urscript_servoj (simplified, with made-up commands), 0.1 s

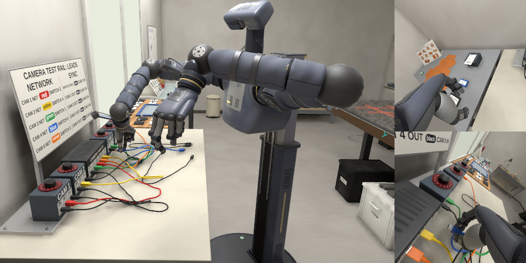R joints 96 24 -121 83 -92 98 -11, 545 -233 72, 7 -2 -100, -36 -93 0, 10, tips 15 36 124, 24 60 125, 7 61 125, -10 43 56, -22 42 51. L joints 130 72 -114 120 -109 87 -98, 495 361 301, 5 -6 -100, -82 -58 0, 33, tips 15 -22 124, 23 -71 125, 6 -71 125, -10 -40 66, -22 -39 59. Torso joints 679. Base. Camera 661 995 544, -34 -89 -31, -93 35 1
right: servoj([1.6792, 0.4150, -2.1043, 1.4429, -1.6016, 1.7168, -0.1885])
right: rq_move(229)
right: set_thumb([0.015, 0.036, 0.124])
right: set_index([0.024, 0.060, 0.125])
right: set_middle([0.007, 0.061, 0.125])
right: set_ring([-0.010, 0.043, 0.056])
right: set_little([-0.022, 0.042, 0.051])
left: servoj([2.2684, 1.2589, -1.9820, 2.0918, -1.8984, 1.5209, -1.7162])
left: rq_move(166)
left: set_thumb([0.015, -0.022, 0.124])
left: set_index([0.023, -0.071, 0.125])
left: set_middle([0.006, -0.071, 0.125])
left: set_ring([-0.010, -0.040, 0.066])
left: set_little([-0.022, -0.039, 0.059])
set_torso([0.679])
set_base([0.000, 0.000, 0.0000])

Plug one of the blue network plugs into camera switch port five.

right: servoj([1.6644, 0.3982, -2.1069, 1.4028, -1.5997, 1.7188, -0.1861])
right: rq_move(255)
right: set_thumb([0.017, 0.048, 0.120])
right: set_index([0.023, 0.053, 0.123])
right: set_middle([0.006, 0.054, 0.122])
right: set_ring([-0.011, 0.043, 0.056])
left: servoj([2.2677, 1.2581, -1.9823, 2.0903, -1.8984, 1.5199, -1.7168])
left: set_thumb([0.015, -0.022, 0.125])
left: set_index([0.024, -0.070, 0.125])
left: set_little([-0.021, -0.040, 0.058])
